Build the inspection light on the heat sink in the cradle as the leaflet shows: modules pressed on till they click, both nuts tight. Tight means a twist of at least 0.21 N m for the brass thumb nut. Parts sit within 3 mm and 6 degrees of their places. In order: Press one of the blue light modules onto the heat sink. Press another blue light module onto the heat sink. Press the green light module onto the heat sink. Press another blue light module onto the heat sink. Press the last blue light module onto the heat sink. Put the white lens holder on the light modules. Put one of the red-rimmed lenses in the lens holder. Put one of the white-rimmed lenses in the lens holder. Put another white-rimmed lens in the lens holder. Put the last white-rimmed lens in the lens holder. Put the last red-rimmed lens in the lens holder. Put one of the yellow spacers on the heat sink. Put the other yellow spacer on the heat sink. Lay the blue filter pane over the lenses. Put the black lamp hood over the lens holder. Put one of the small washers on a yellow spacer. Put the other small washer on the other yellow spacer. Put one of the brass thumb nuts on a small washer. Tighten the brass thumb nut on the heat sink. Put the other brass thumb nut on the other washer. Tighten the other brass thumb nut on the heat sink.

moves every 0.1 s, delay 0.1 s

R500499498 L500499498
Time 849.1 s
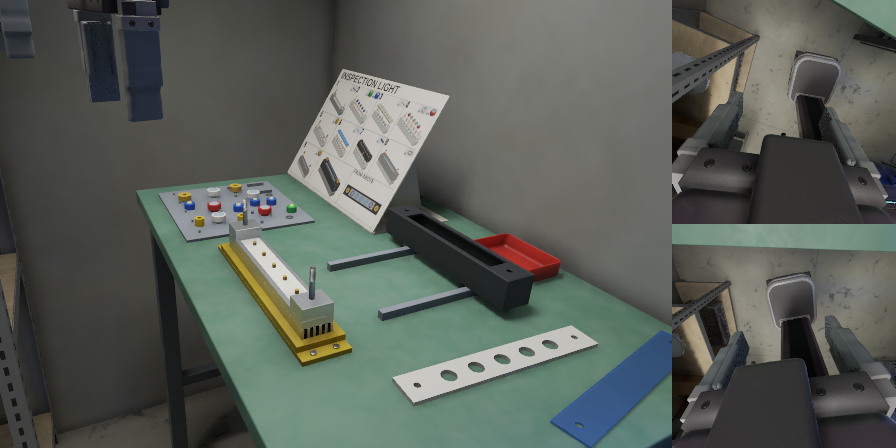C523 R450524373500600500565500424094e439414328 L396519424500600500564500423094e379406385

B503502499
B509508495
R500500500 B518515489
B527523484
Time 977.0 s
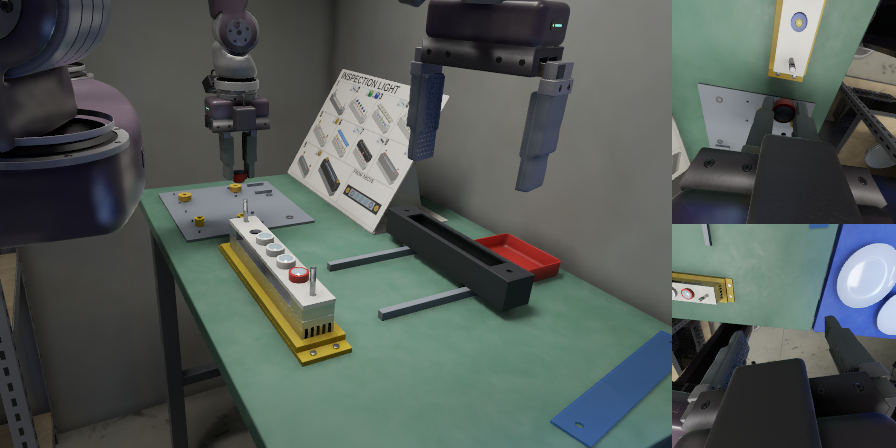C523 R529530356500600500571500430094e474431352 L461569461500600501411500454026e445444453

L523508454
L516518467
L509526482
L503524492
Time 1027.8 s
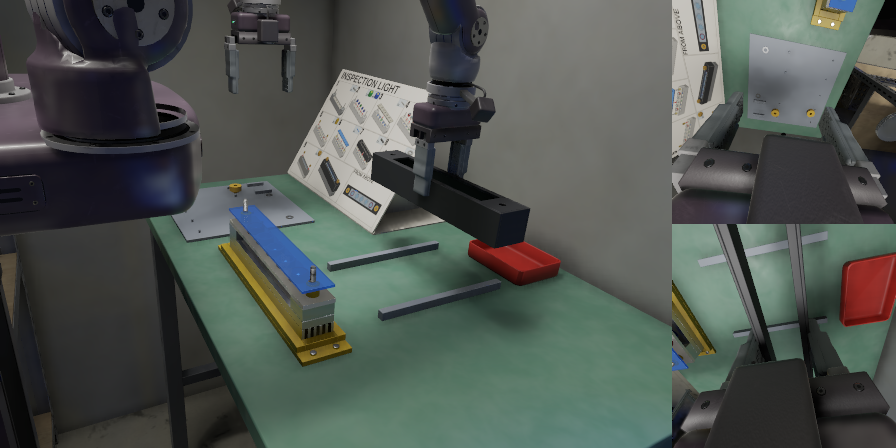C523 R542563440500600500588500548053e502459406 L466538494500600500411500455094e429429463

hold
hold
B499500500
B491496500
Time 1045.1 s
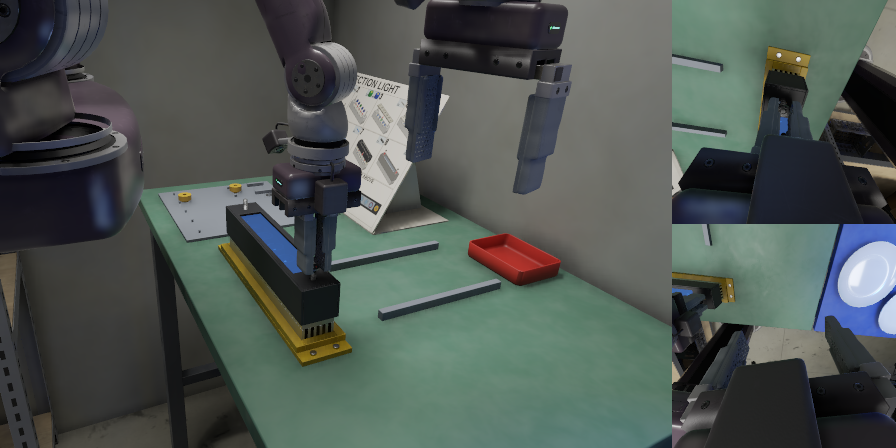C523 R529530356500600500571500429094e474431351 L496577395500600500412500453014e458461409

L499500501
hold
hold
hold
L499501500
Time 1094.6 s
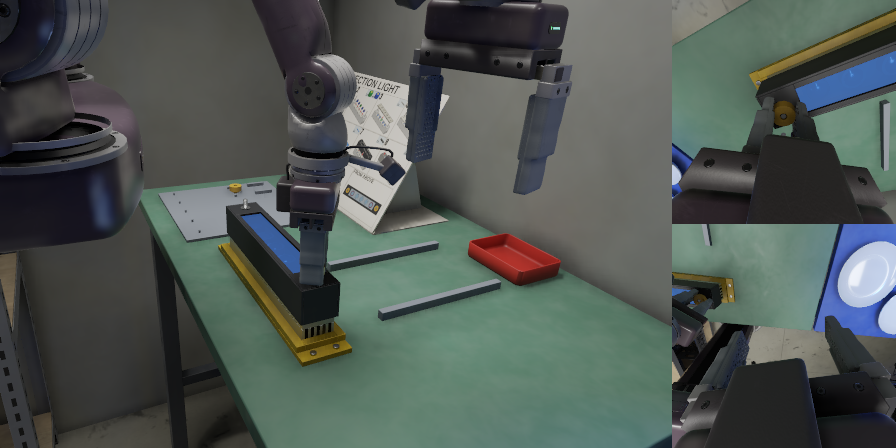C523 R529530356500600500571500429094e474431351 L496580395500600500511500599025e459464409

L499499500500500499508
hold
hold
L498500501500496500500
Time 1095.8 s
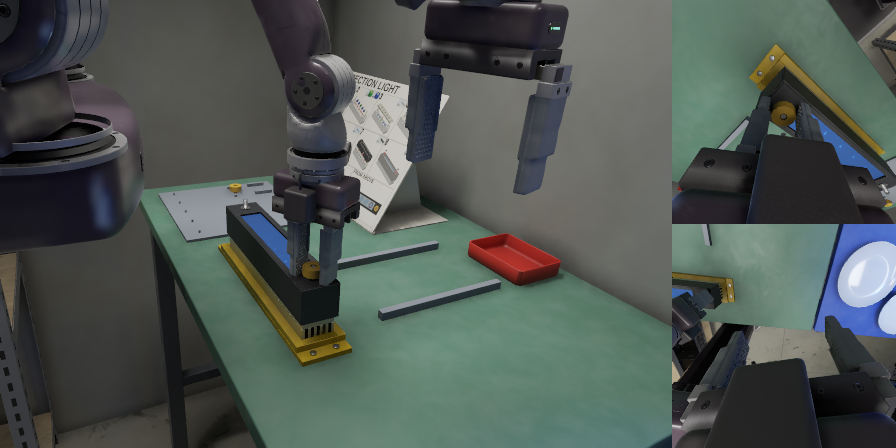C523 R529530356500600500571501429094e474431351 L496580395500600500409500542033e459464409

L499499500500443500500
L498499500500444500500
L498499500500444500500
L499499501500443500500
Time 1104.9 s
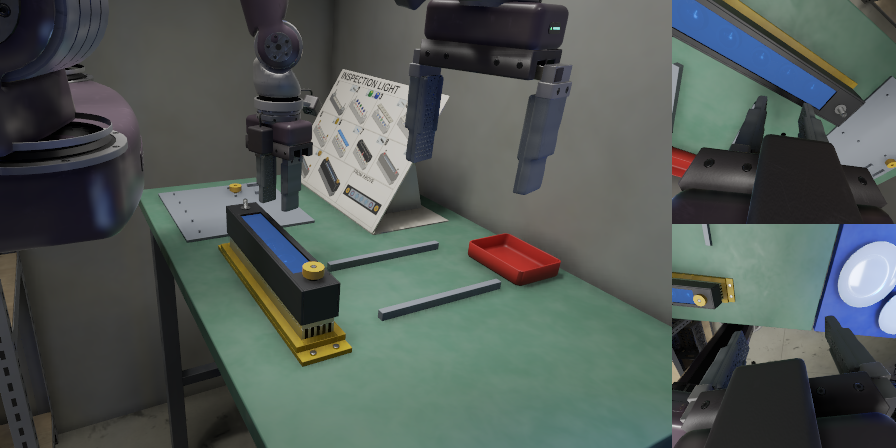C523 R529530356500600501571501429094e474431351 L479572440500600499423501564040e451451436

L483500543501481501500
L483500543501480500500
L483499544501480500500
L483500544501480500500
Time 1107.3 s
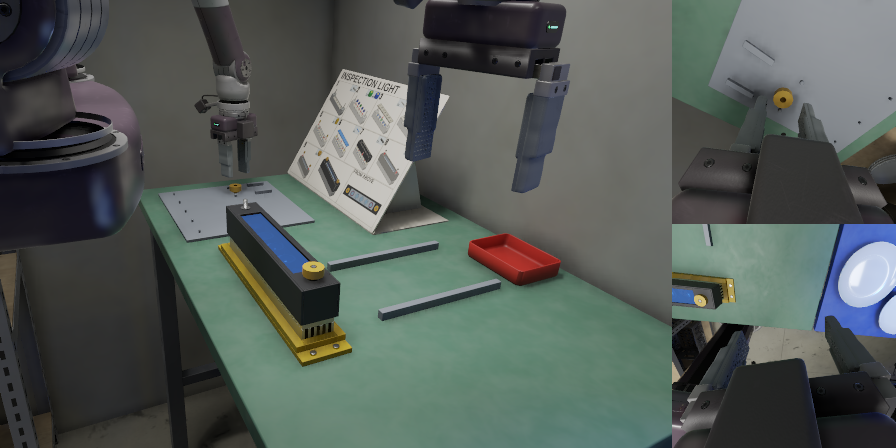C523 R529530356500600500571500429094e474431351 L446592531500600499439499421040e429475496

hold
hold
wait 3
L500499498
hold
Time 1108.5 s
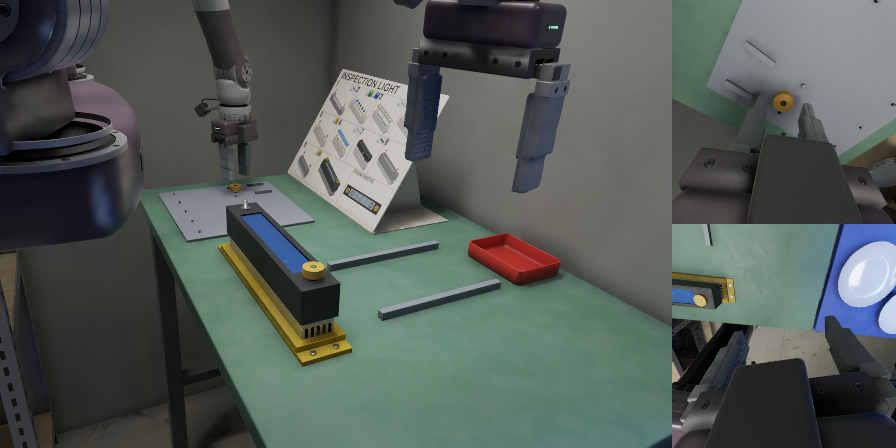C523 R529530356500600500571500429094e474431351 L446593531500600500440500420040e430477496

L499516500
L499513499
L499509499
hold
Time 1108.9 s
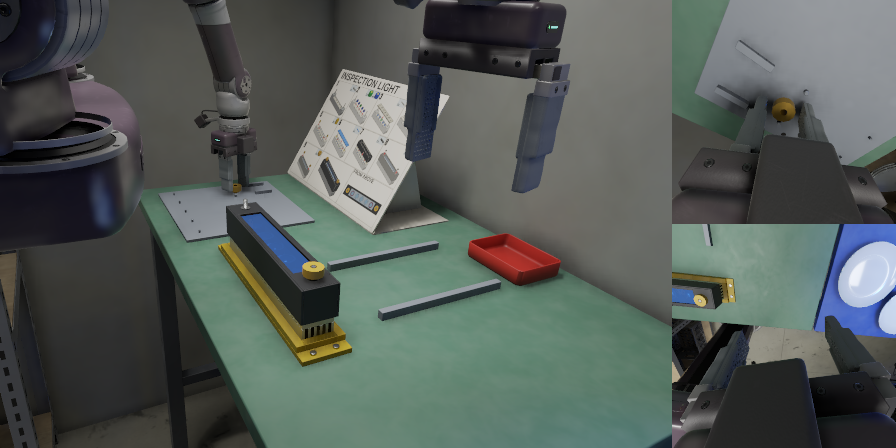C523 R529530356500600500571500429094e474431351 L445600531500600499440500420040e430482498

hold
L500499499
L500499499500500500460
hold
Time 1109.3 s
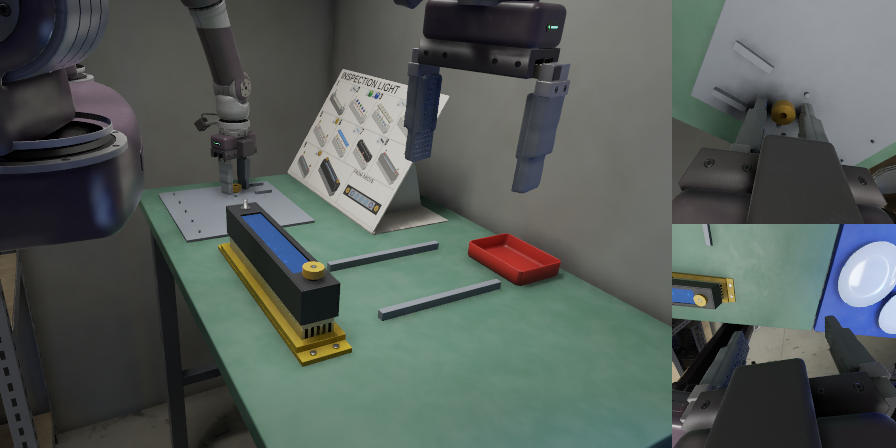C523 R529530356500600500571500429094e474431351 L445601531500600500440500420040e430483498

hold
hold
hold
hold
L499491499
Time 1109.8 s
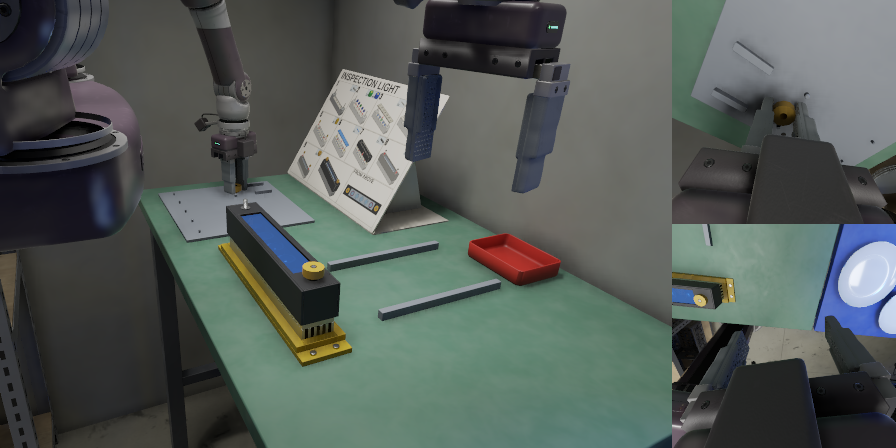C523 R529530356500600500571500429094e474431351 L445601531500600500440500420026e430483498

L499481499501498500500
L499472499500492500500
L500468498500486500500
L500468497500482500500
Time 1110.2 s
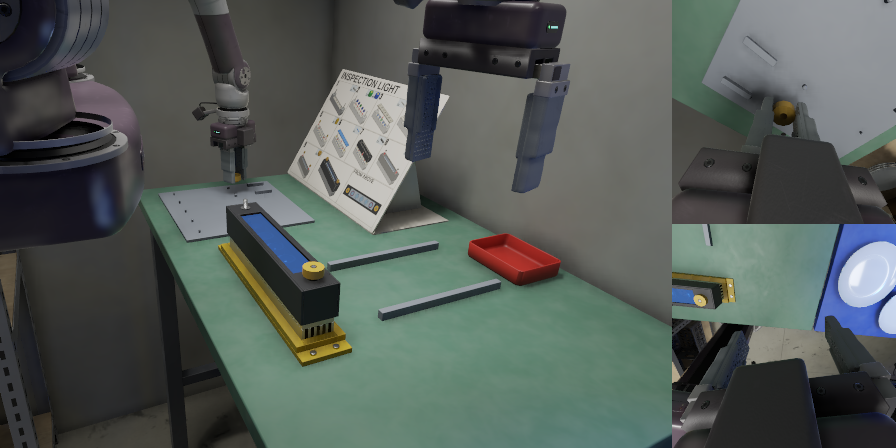C523 R529530356500600500571500429094e474431351 L445593531500600500446500416026e429478497

L500469496499481500500
L501471494499480500500
L501471493499480500500
L502471490499480500500
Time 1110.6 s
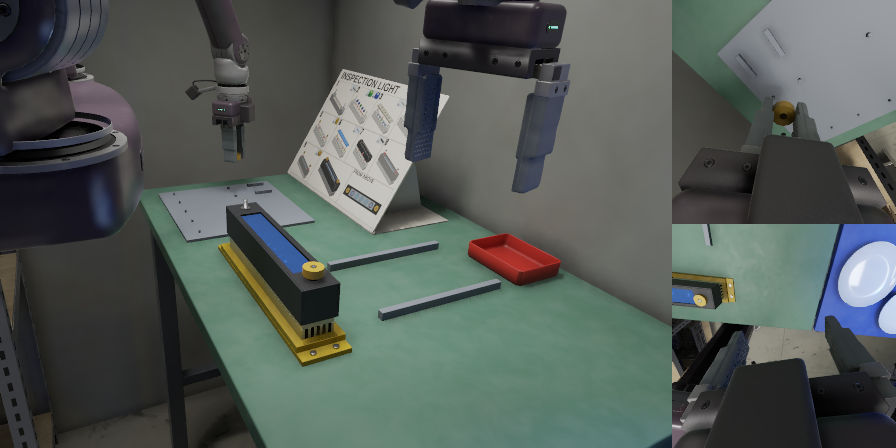C523 R529530356500600500571500429094e474431351 L446581530500600500471501404026e428467493

L502472488500481500500
L503475484500481501500
L504477481499480501500
L505481478499480500500
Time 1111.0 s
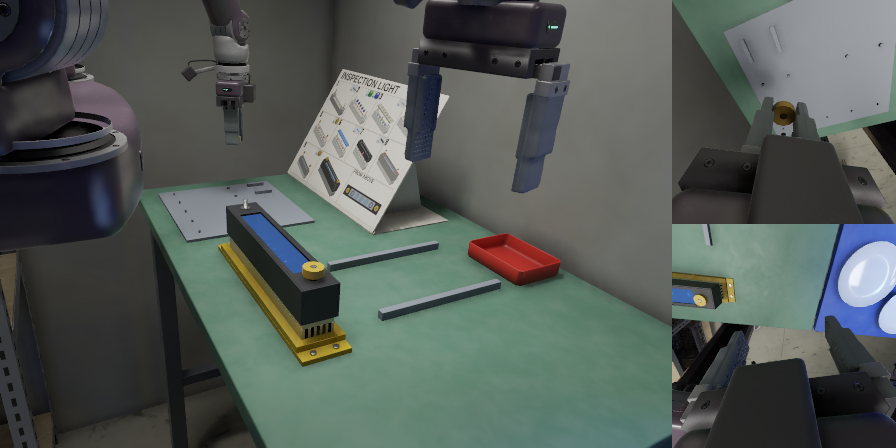C523 R529530356500600500571500429094e474431351 L447571525500600501496501400026e427458487

L505485476499481500500
L505490473499481500500
L506494471499480500500
L507497471500480500500
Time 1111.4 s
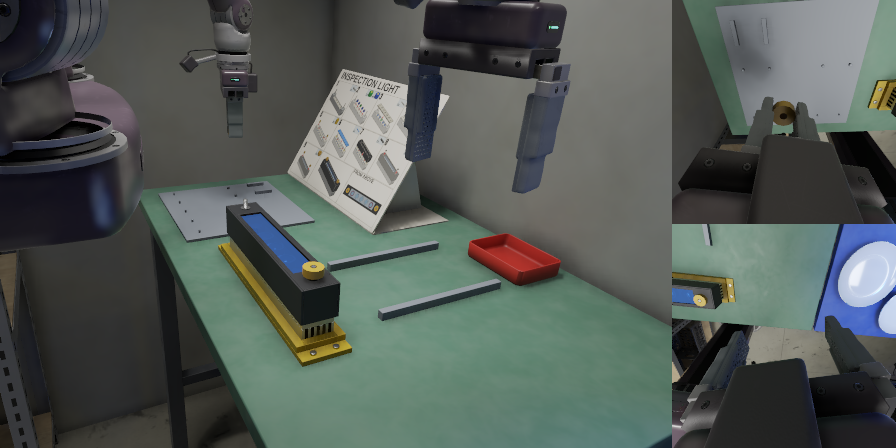C523 R529530356500600500571500429094e474431351 L449565514500600500528500404026e428451480

L507498472500481500500
L506499471499481500500
L506500471499481499500
L506500471500481499500
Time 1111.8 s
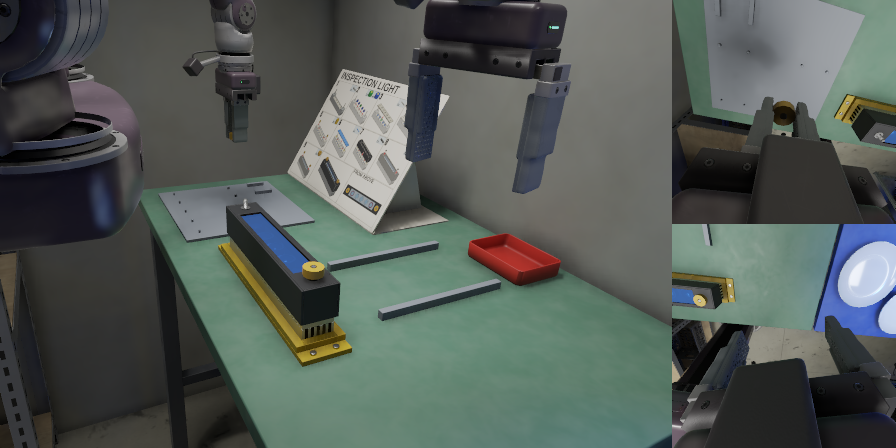C523 R529530356500600500571500429094e474431351 L452564503499600500554500416026e430447473

L506499471500480500500
L507499471499480500500
L507499471499481500500
L506500471499481499500
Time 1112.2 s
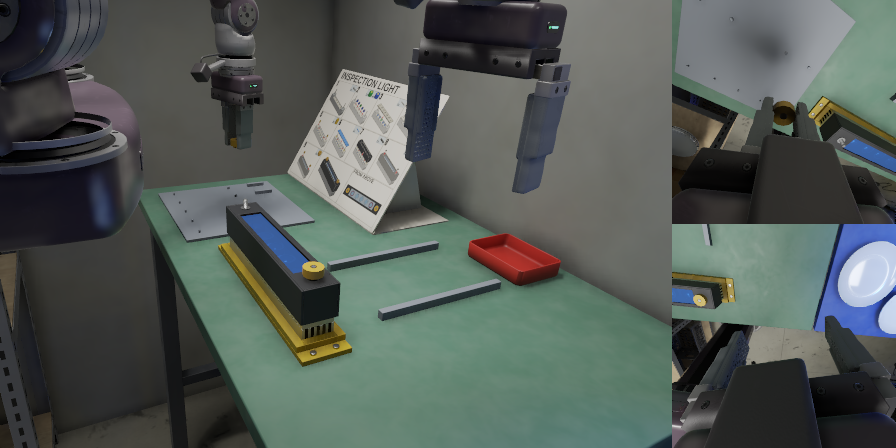C523 R529530356500600500571500429094e474431351 L455564491499600500575501434026e432445467

L506500471500480499500
L506499472500480500500
L506499472499481500500
L506499471499481500500
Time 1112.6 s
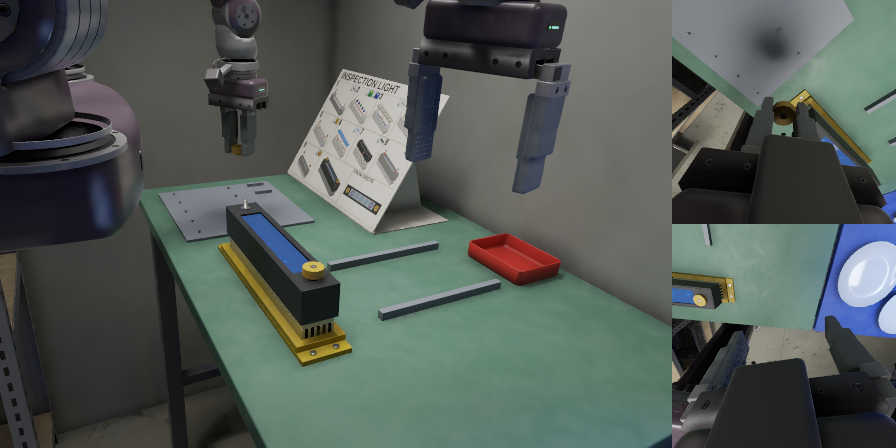C523 R529530356500600500571500429094e474431351 L458564479499600501591501458026e434444460

L507500471499481499500
L507500471499480499500
L507499472499480500500
L506499472500481500500
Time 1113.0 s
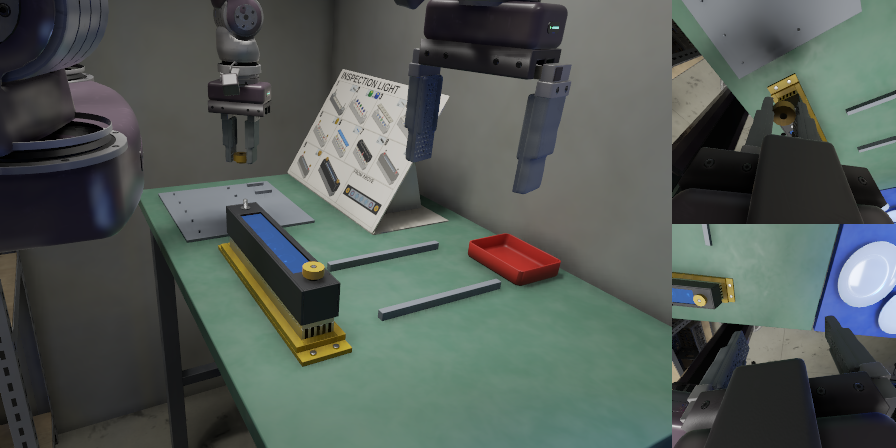C523 R529530356500600500571500429094e474431351 L461564468500600500598500482026e436443454

L506499472500482500500
L506499474499483499500
L505499477499486499500
L503500483499490499500
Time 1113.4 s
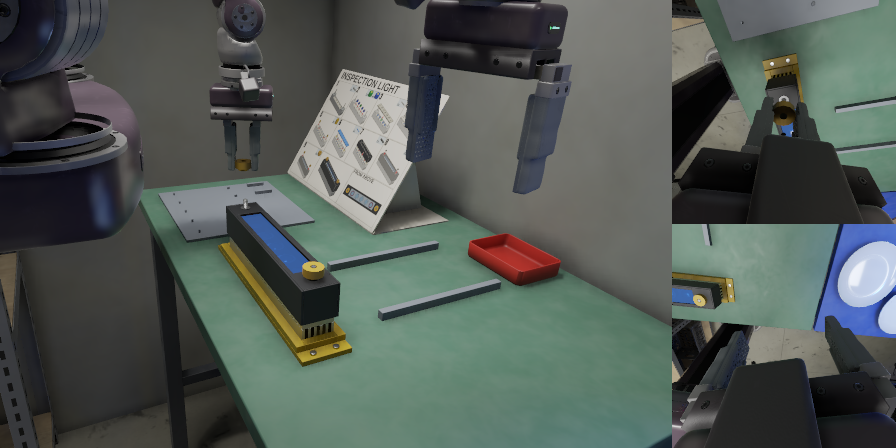C523 R529530356500600500571500429094e474431351 L464564456500600500599500511026e438442447

L502500487499494500500
hold
L500499498
L499499500
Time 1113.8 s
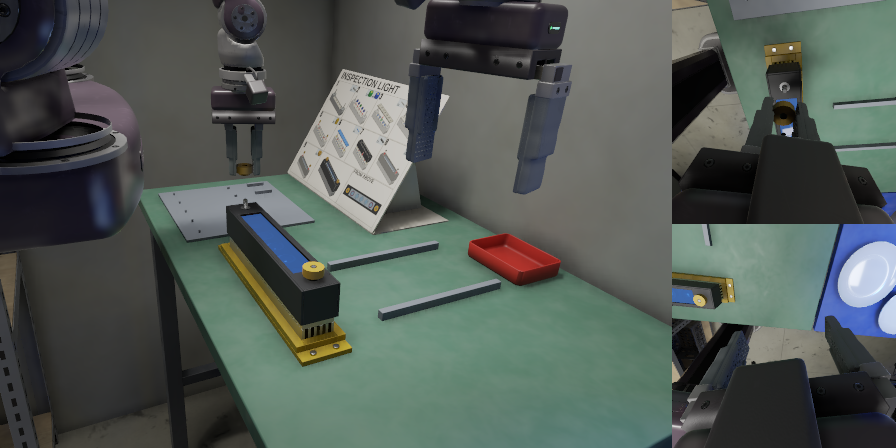C523 R529530356500600500571500429094e474431351 L465564452500600500598500519026e439442444

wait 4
L498499500
hold
hold
hold
L499506501
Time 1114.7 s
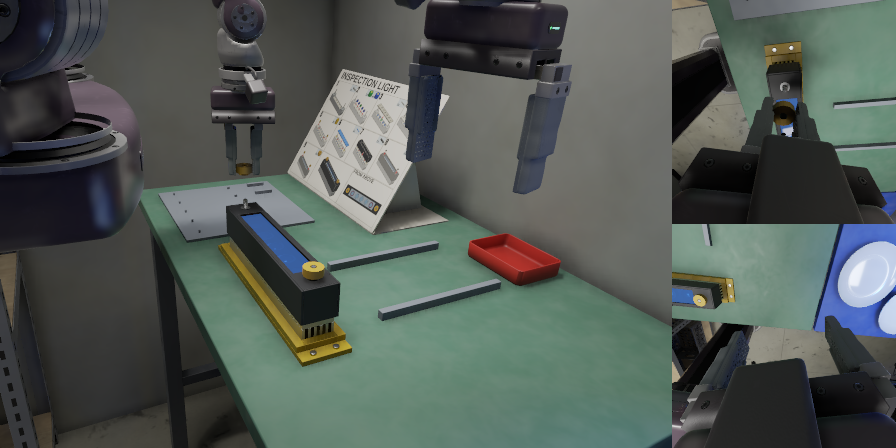C523 R529530356500600500571500429094e474431351 L465564452500600500598500519026e439442444

L499513502
L499520502
L500522502
L499518501
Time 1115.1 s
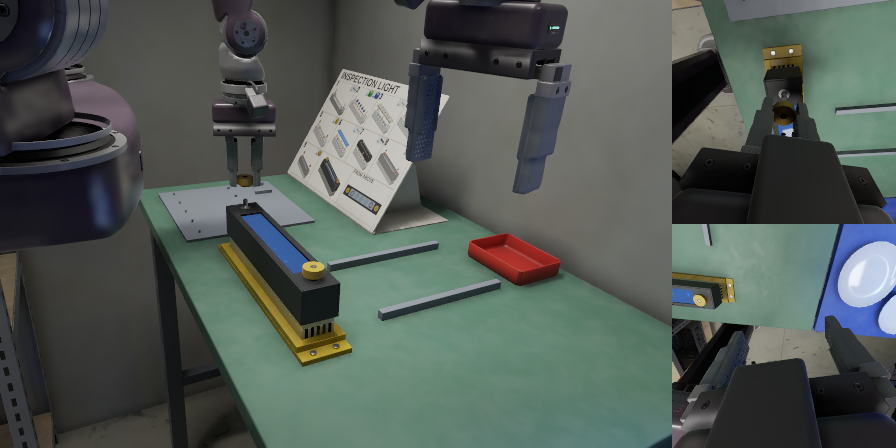C523 R529530356500600500571500429094e474431351 L465571452499600499598501519026e442446446

L499511500501500499500
L498506499
L498505499
L499503500
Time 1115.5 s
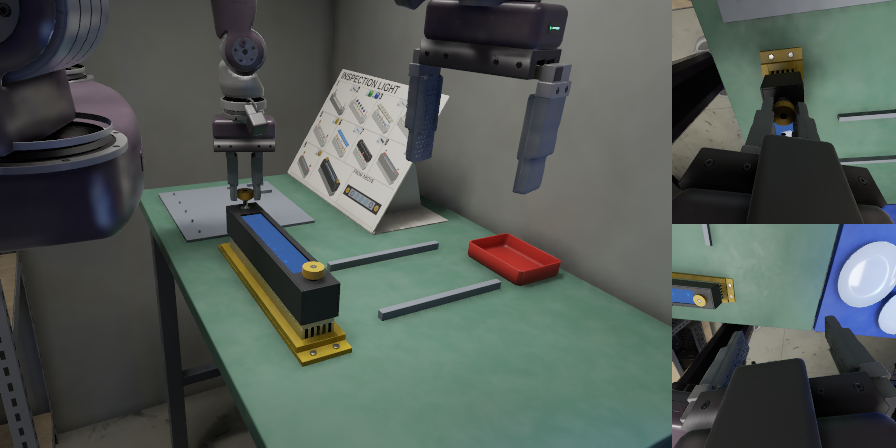C523 R529530356500600500571500429094e474431351 L465576452500600500598500519026e446450446

hold
hold
hold
L499501500
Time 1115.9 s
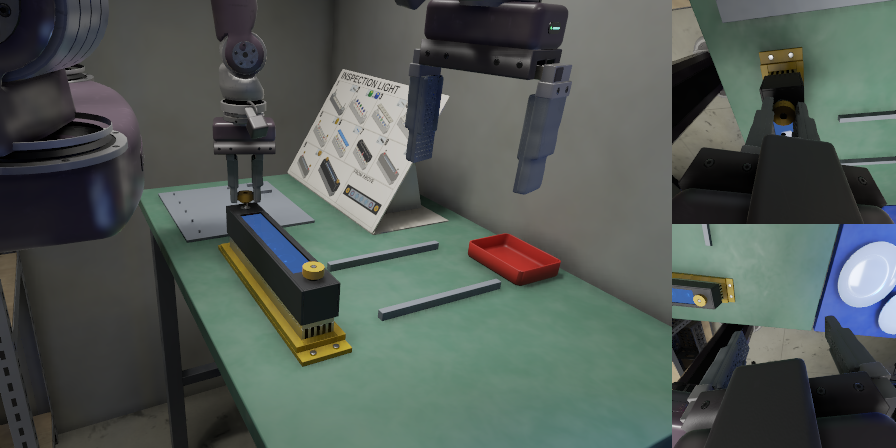C523 R529530356500600500571500429094e474431351 L465576452500600500598500519026e447451447

L499503500
L499503500
L499503500500503500500
L499502500500522500500
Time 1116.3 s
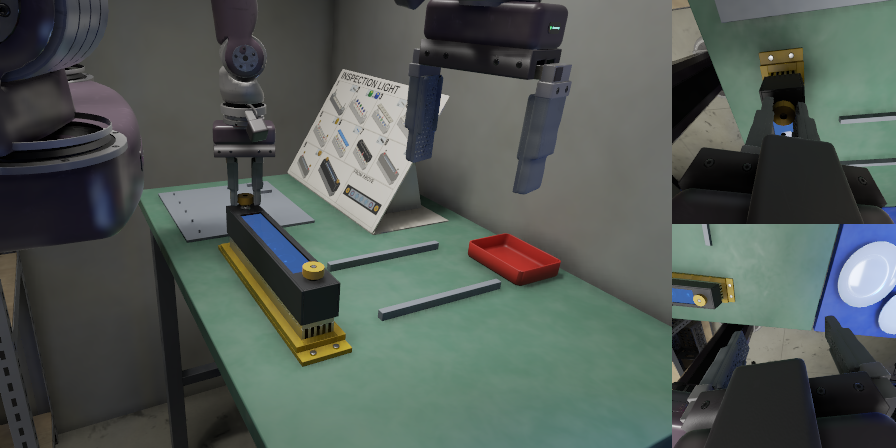C523 R529530356500600500571500429094e474431351 L465578452500600500598500518026e447452447

L499501501500542500500
L499501501500553500500
L499500501500555500500
L499500501500555500500
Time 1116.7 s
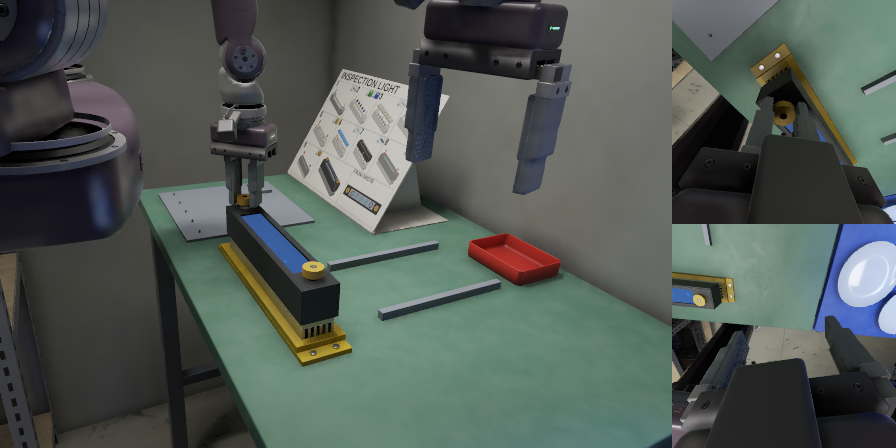C523 R529530356500600500571500429094e474431351 L465578452500600500592500460026e448452447

L499500501500555500500
L499501501500555500500
L499501501500555500500
L499501501500556500500
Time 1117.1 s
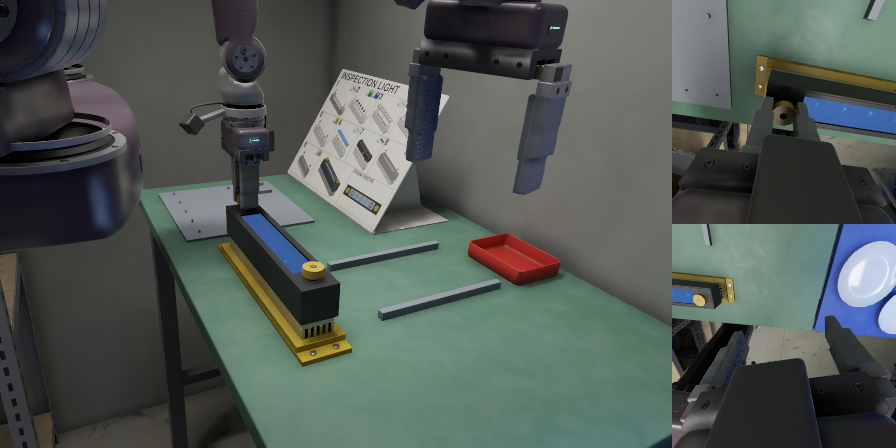C523 R529530356500600500571500429094e474431351 L465578452500600500537500407026e448452447

L499501501500556500500
L499501501500555500500
L499500501500555500500
L499500501500555500500
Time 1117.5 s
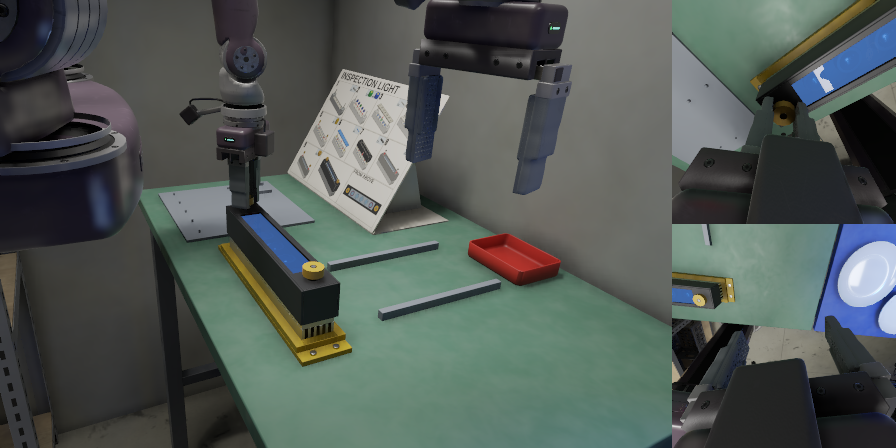C523 R529530356500600500571501429094e474431351 L465578452500600500460500408026e448452447

L499500501500556500500
L499501501500556500500
L499501502500555500500
L499501502500555500500
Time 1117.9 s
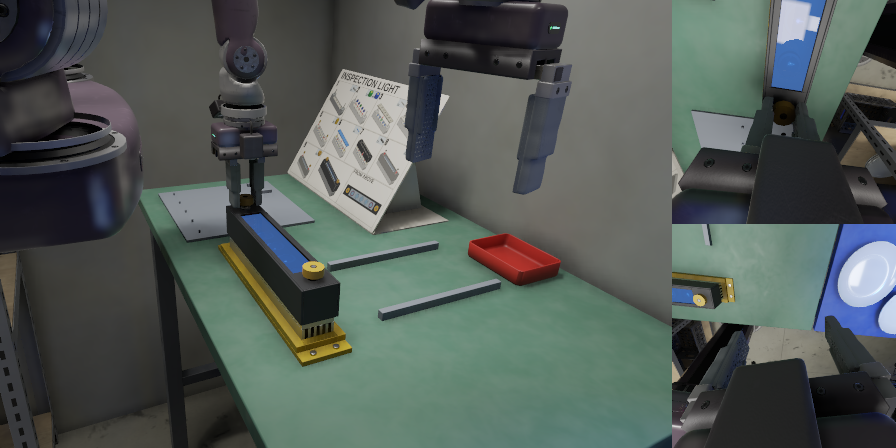C523 R529530356500600500571500429094e474431351 L465578452500600500406500465026e448452447

L499501502500555500500
L499501502500556500500
L499501502500556500500
L499501502500556499500
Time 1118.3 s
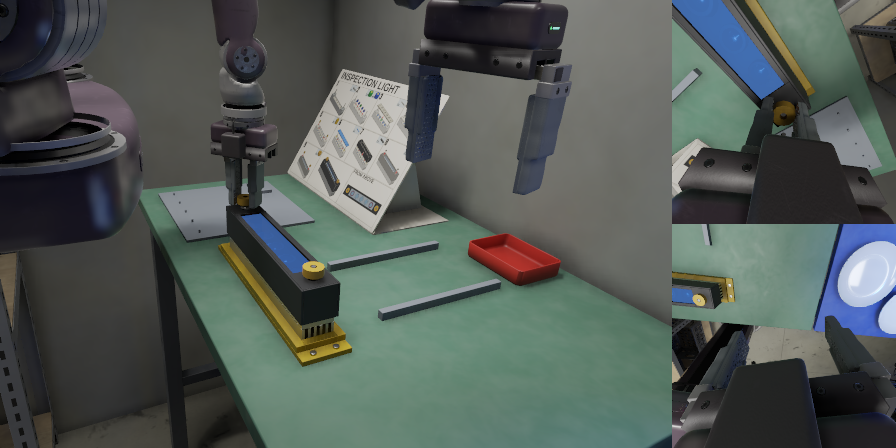C523 R529530356500600500571501429094e474431351 L465578452500600500409500542026e448452447

L499501502500552499500
L500500502501533500500
hold
hold
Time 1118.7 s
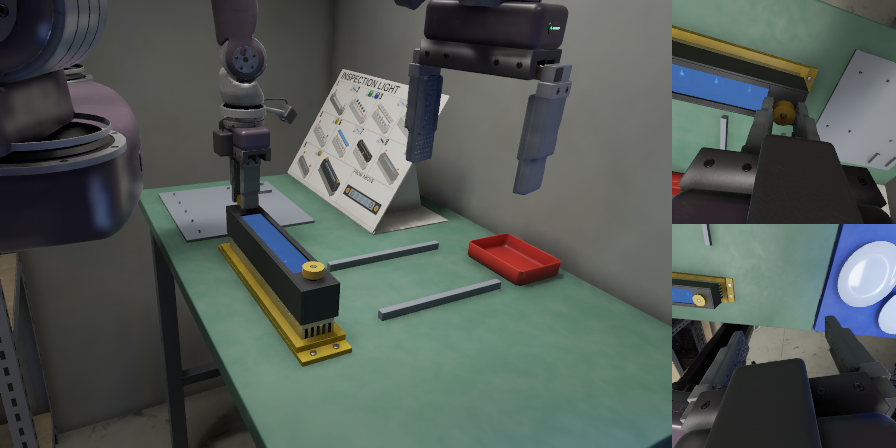C523 R529530356500600500571501429094e474431351 L465578452500600500447500585026e448452447

hold
L499502501500501500510
L499503501500497500507
L499503500500477500500
L499500500500456499500
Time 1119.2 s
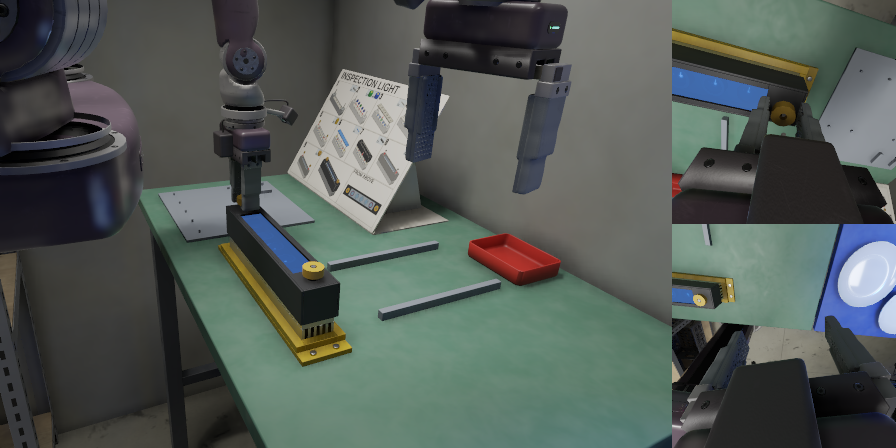C523 R529530356500600500571500429094e474431351 L465579452500600500447500585033e449453447

L498499499500445500500
L498499500500443500500
L499500500500443500500
L499500500500443500500
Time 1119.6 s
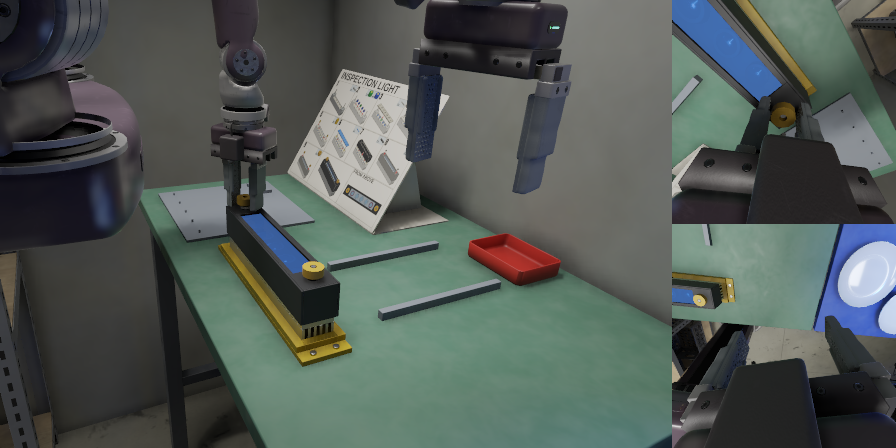C523 R529530356500600500571500429094e474431351 L465579452500600500404500529033e449453447

L499499500500443500500
L499499500500443500500
Re500499500 L499500500500444500500e498501499
L499500500500444500500
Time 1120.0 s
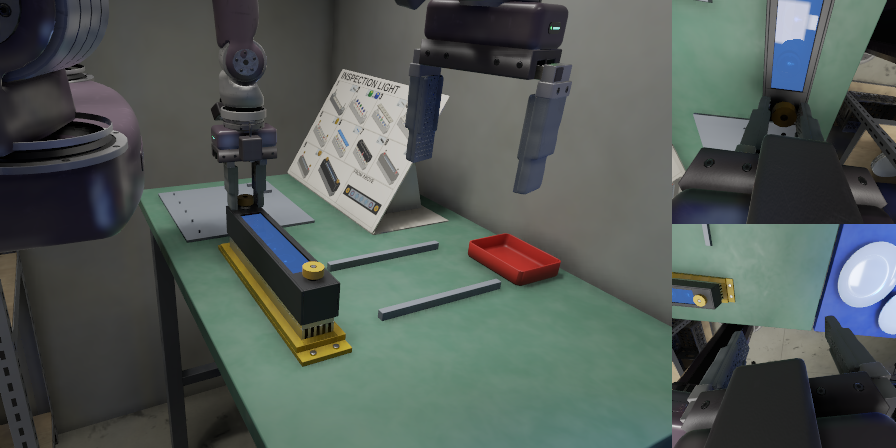C523 R529530356500600500571500429094e474431351 L465579452500600500414500450033e450453448

L499499500500443500500
L499499500500443500500
L499499500500443500500
L499499500500443500500
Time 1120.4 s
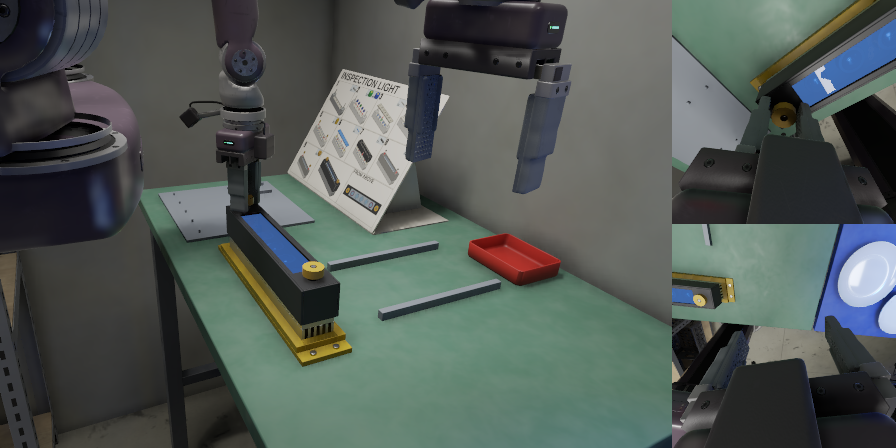C523 R529530356500600500571500429094e474430351 L465579452500600500478500403033e449453447

L499499500500443500500
L499500500500443500500
L499500500500443500500
L499499499500443500500
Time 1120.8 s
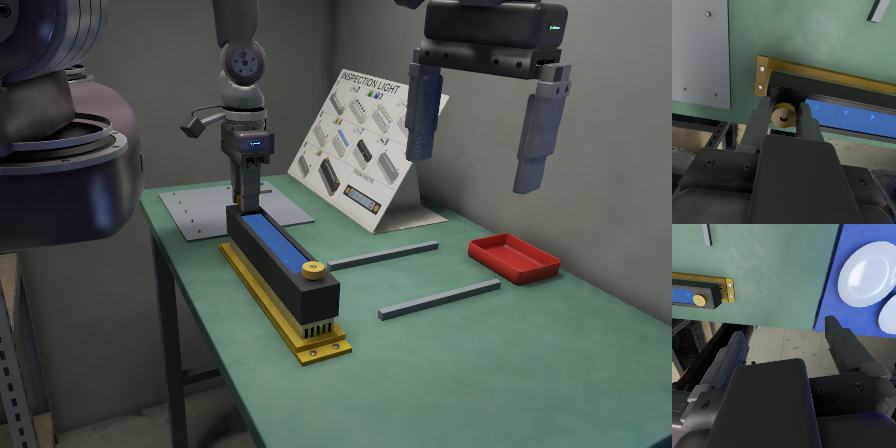C523 R529530356500600500571500429094e474430351 L465579452500600500556500417033e449453447

L499499499500444499500
L499499500500443499500
L498500500500443500500
L499499500500443500500
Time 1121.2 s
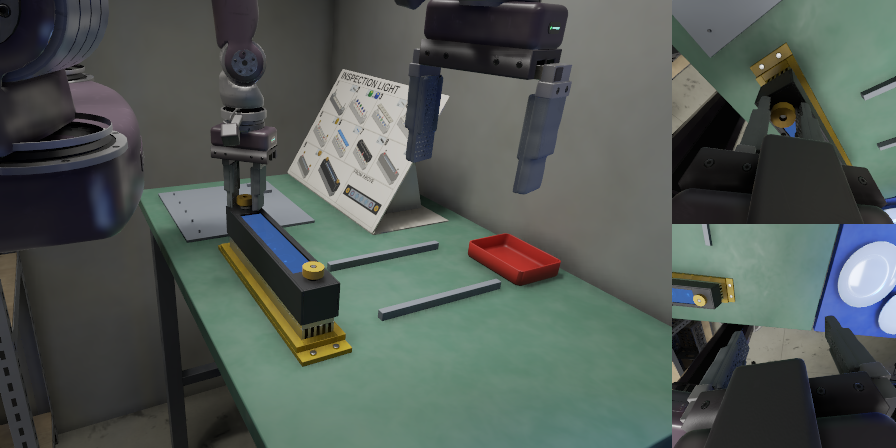C523 R529530356500600500571500429094e474430351 L465579452500600500599500485033e449453447

L499499500500443500500
L499499500500444499500
L499500500500444499500
L499500500500443500500
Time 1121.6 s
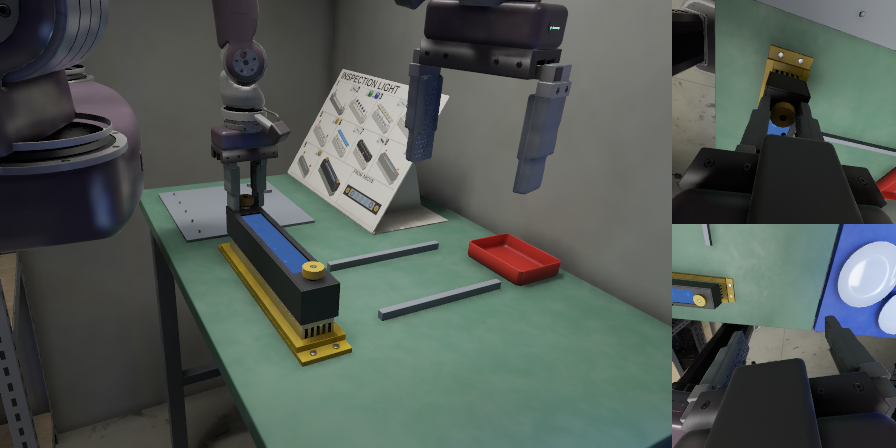C523 R529530356500600500571500429094e474430351 L465579452500600500578500562033e448453447

L499499500500443500500
L499499500500447500500
L499499500500466500500
L499500500500487500500
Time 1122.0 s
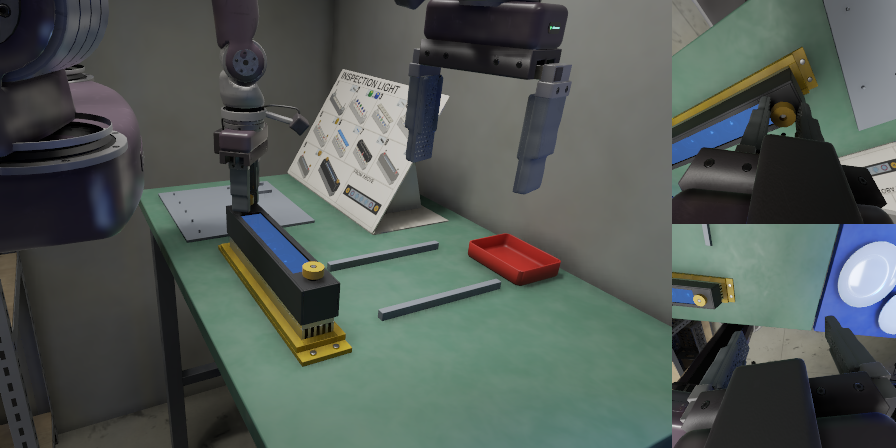C523 R529530356500600500571500429094e474430351 L465579452500600500510500600033e449453447

hold
L498499500500500500467
hold
L499499500
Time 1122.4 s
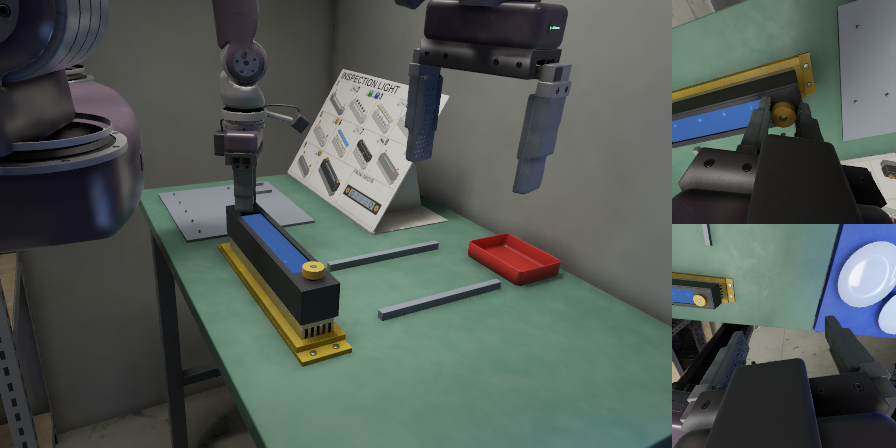C523 R529530356500600500571500429094e474430351 L465579452500600500498500600027e449453447

hold
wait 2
L499499500500523500500
L499499500500546500500
L499499500500556500500
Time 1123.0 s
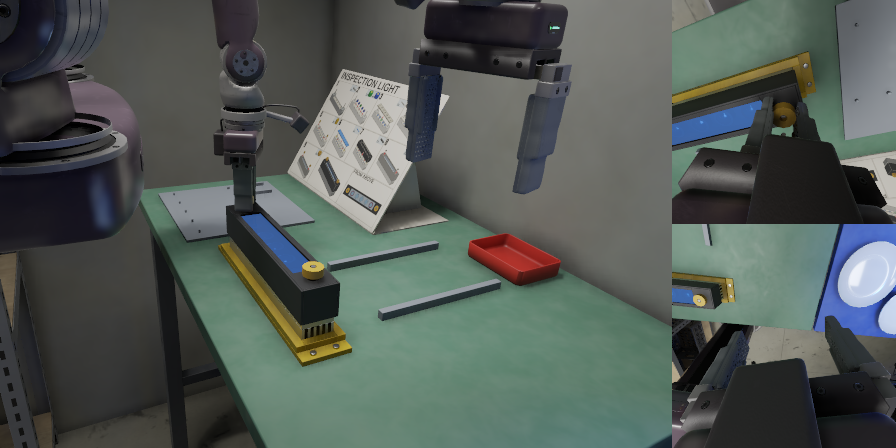C523 R529530356500600500571500429094e474430351 L465579452500600500509500600027e449453447

L499499500500557500500
L499499500500557500500
L499499500500557500500
L499499500500556500500
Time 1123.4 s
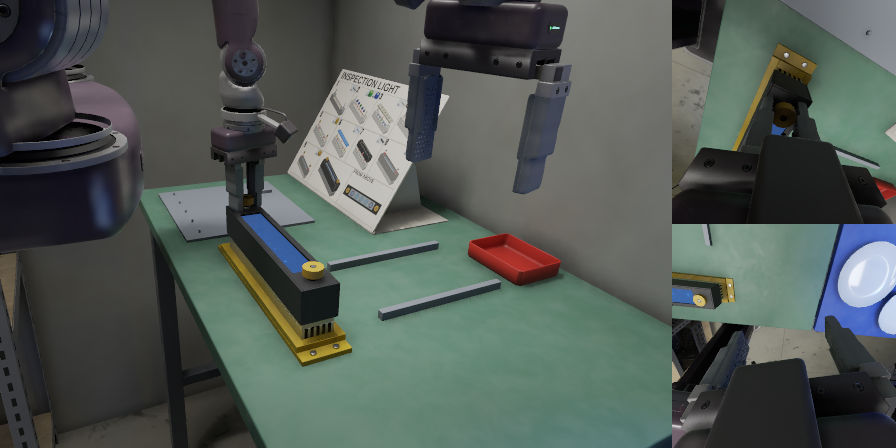C523 R529530356500600500571500429094e474430351 L465579452500600500579500561027e449453447

L499499500500556500500e499500501
L499499500500557500500
L499499500500557500500
L499499500500557500500
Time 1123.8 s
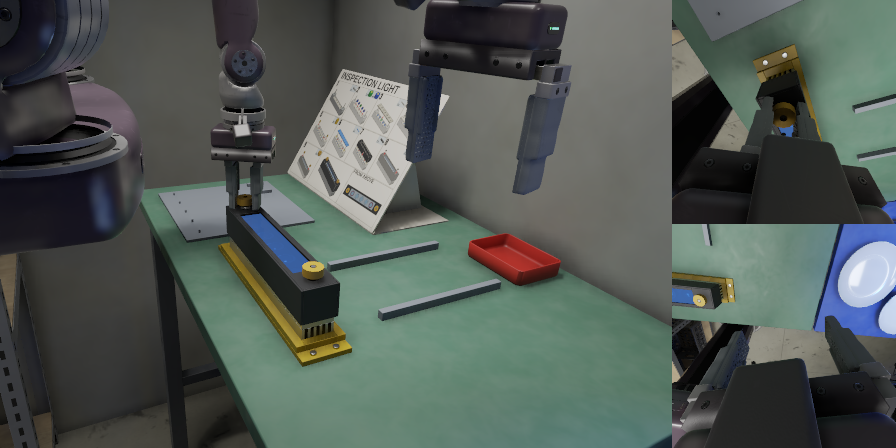C523 R529530356500600500571500429094e474431351 L465579452500600500599500484027e449453447

L499499500500557500500
Re501499500 L499499500500557500500e498501500
L499499500500557500500
L499499500500557500500
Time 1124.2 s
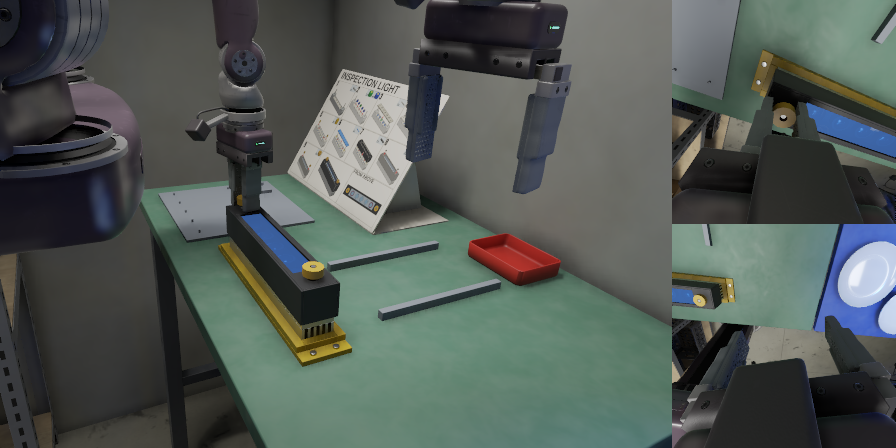C523 R529530356500600500571500429094e474431351 L465579452500600500556500417027e449453447

L499499500500557500500
L499499500500557500500
L499499500500557500500
L499499500500557500500
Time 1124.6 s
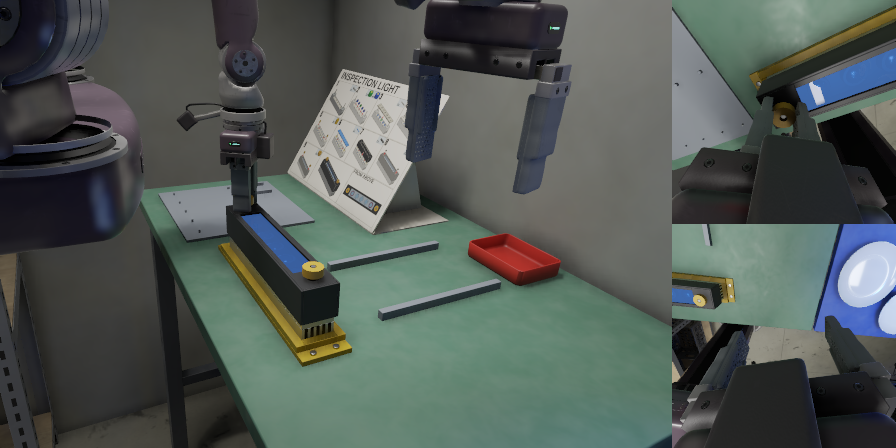C523 R529530356500600500571500429094e474431351 L465579452500600500477500403027e449453447

L499499500500557500500
L499499500500557500500
L499499500500557500500
L499499500500557500500
